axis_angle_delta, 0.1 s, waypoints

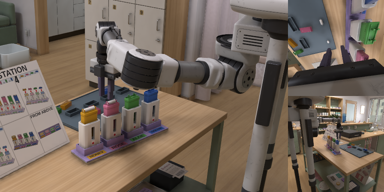R 663 47 149, 0 0 -100, -97 23 0, 30. Base. Camera 18 1185 702, 37 -84 -39, -91 -42 5

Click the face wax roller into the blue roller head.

position: 0.4 -0.5 -7.0; rotation: -0.04 -0.04 -1.00 2.4
base: 0.0 0.0 0.0
